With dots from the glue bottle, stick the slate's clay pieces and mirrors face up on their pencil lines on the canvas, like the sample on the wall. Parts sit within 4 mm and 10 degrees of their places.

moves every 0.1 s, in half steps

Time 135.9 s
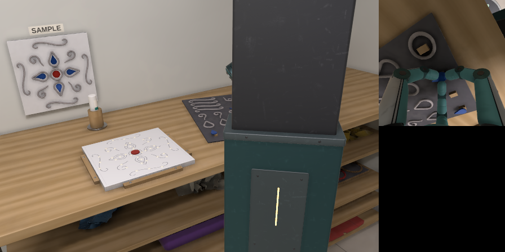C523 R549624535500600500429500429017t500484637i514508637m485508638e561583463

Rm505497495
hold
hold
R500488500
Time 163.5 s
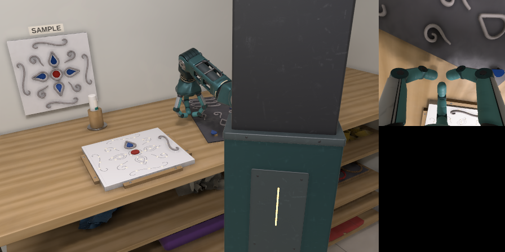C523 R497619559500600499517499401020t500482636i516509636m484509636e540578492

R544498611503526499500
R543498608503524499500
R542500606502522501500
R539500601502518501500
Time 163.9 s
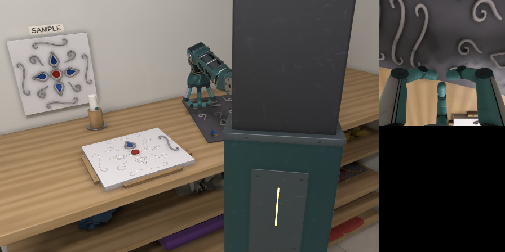C523 R506619583500600499498499400020t500482636i516509636m484509636e537571508

R532504584503514499500
R524510562501512498500
R516514537
R507516517502502501500
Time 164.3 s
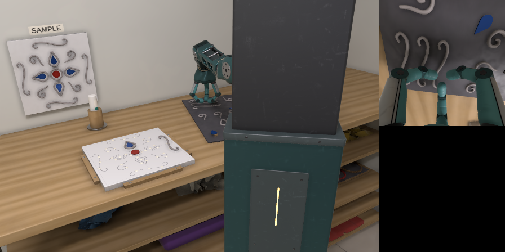C523 R512621597500600499489499401020t500482636i516509636m484509636e537564519

R501512504
hold
hold
R500510500
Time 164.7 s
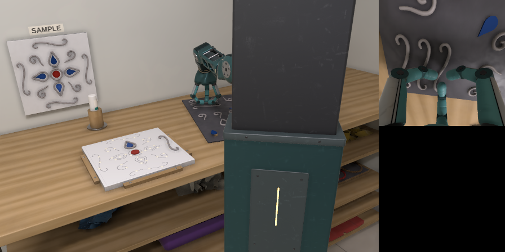C523 R512622598500600500489500401020t500482636i516509636m484509636e537564519

R502520501
R502520501
R502514501
hold
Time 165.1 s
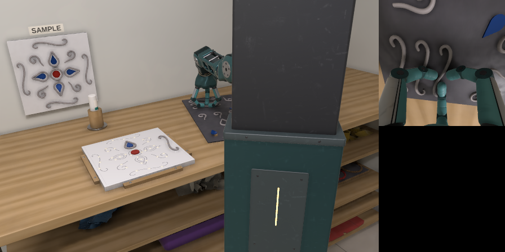C523 R513626598500600500489500401020t500482636i516509636m484509636e537564520

hold
hold
Rt500505500i496498500m504498500
hold
Rt500505500
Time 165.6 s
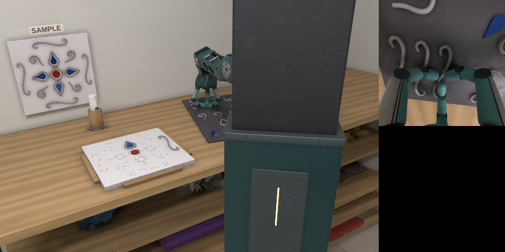C523 R513626598500600500489500401014t500485636i514508636m487508636e537564520

Rt500504500i496498500m504498500
Rt500504500i496498500m504498500
Rt500504500i496498500m504498500
Rt500499500i496497500m499500500
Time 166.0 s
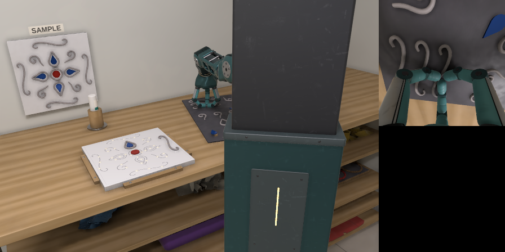C523 R513626598500600500489500401008t500488637i511506637m489506637e537564520

Ri495497499
Ri495497499
Rt500503498i498499498m502499499
Rt500506497i497498496m505497497
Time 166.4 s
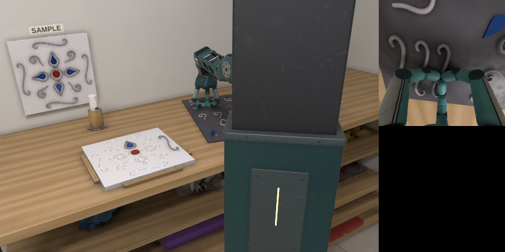C523 R513626598500600500489500401007t500486637i508505638m489506637e537564520

Rm506497497
hold
Rt500505497m503498498
hold
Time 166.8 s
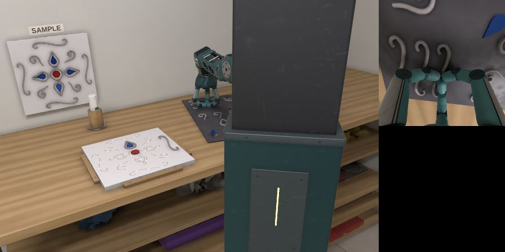C523 R513626598500600500489500401006t500487637i508505637m491505636e537564520

hold
R501490498
R497476495
R492466479500502500500
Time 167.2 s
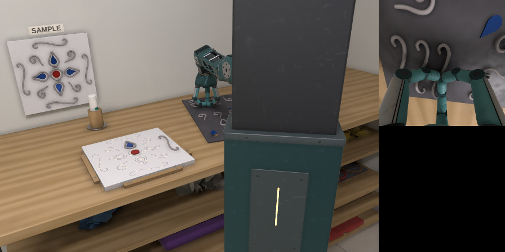C523 R513624597500600500489500401005t500487637i508505636m492505635e537564519

R483462455500504500500
R472474424500506500500
R465486400500506500500
R461496387
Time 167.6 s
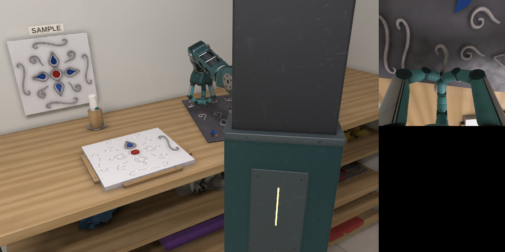C523 R507618582500600501486501401004t500487637i508505635m493504634e537572508

R460500382498504499500
R458502382
R458502382498500499500
R458502382498498499500
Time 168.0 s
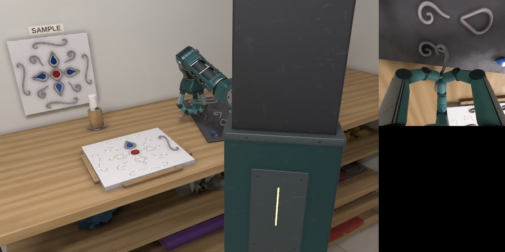C523 R498618557500600501484501401004t500487637i508505635m493504634e538578492

R459502380498496499500
R458500382498492499500
R458500383498490499500
R456502381498490499500
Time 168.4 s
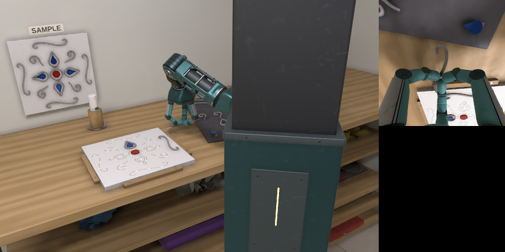C523 R489618531500600501489501401004t500487637i508505635m493504634e540581480

R457502379498488499500
R456500381497486501500
R458502382497484501500
R458502382498484499500
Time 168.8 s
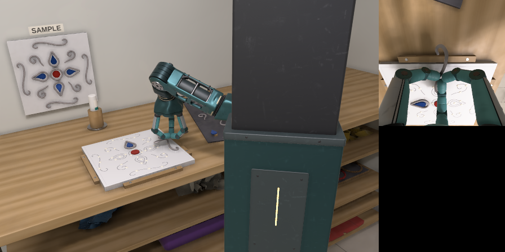C523 R479618505500600501499501400004t500487637i508505635m493504634e540582473

R456502381498484499500
R457502385498486499500
R460502390498486499500
R466506409497488501500
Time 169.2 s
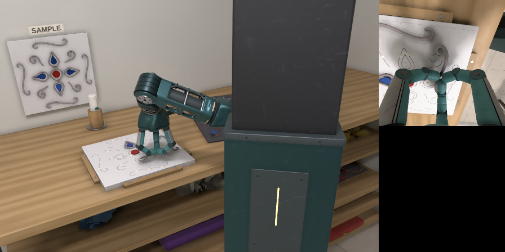C523 R470618480501600501510501401004t500487637i508505635m493504634e535580467

R474512431497492501500
R485516455
R493516477500498500500
R496512492
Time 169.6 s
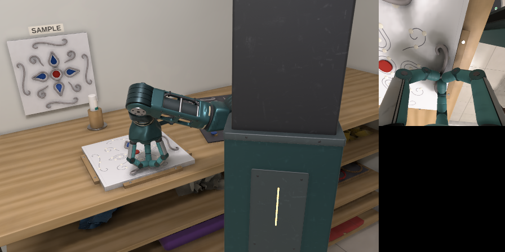C523 R467621469500600501514501401004t500487637i508505635m493504634e532579464

hold
R500500500497500501500
hold
hold
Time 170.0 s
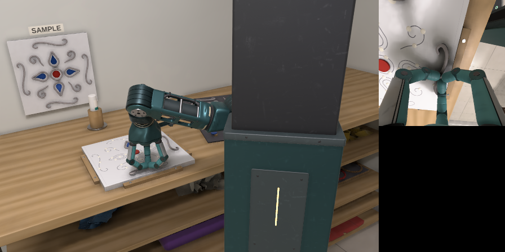C523 R466622469500600500514500401004t500487637i508505635m493504634e532579464

R501500503500506500500
R501502503501512498500
R499506502501510498500
R500508500
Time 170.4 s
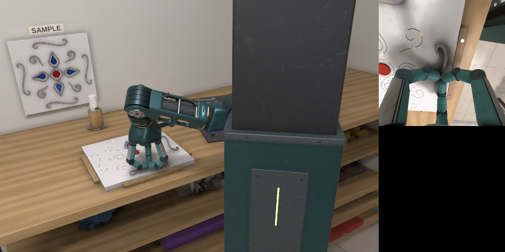C523 R466623470500600500508500400004t500487637i508505635m493504634e531579464

R500510500
R502510501
hold
hold
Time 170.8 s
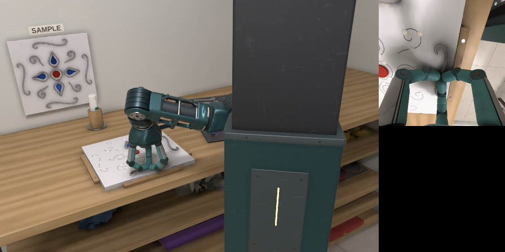C523 R466624469500600500508500400004t500487637i509505636m494504633e531579464

R500504500
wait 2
R500500500500506500500
R497496501500512500500
R497500501
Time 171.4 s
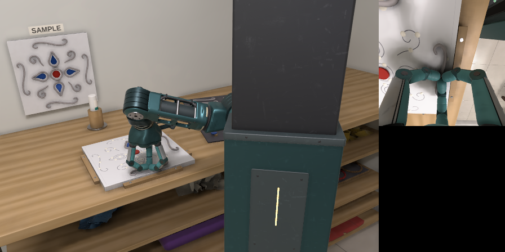C523 R466624470501600500503500400004t500487637i509505636m494504633e530579464

R498504499
R500504500
R500504500500500500500
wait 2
R500500500
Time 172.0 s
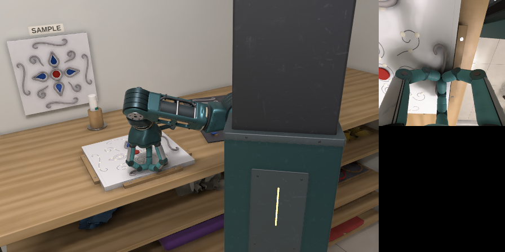C523 R466624470500600500502500400004t500487637i509505636m494504633e530579464

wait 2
Rt500505496i496498498m500501501
Rt500503498i497499499
Rt500501500i499500500m500500501
Rt500499500i501500500m499500500
Rt500498500i502501500m498501500
Rt500497500i503501500m497502500
Rt500497500i503502500m497502500
Rt500494499i507504500m492505501
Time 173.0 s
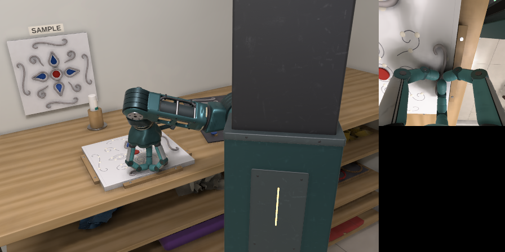C523 R466624470500600500502500400009t500484638i511506636m492505633e530579464

Rm490506503
Rt500497499m491505503
Rm496502503
hold
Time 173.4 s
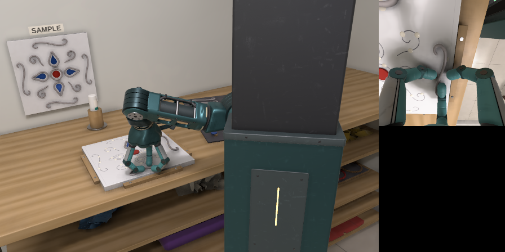C523 R466624470500600500502500400024t500480636i517510636m482510637e530579464

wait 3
R500496500
R500486500
R500480500
hold
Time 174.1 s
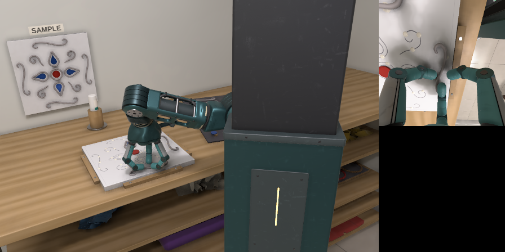C523 R466621470500600500502500400024t500480636i517510636m482510637e530579464

hold
R500500500
hold
R499498502
R501492504500494500500
R499488510500484500500
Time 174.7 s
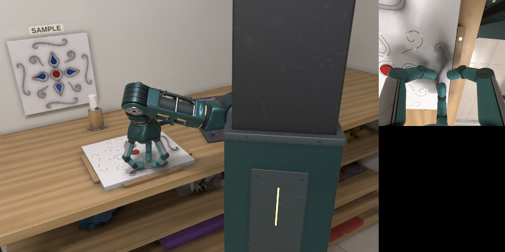C523 R466620470500600500504500400024t500480636i517510636m482510637e530579464

R499492516500474500500
R499500516500472500500
R499508510500482500500
R501512504
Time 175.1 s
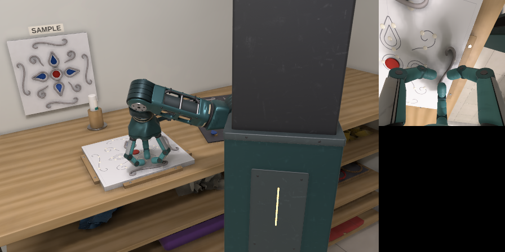C523 R466620473500600500521500402024t500480636i517510636m482510637e532579465

hold
hold
hold
R500506500
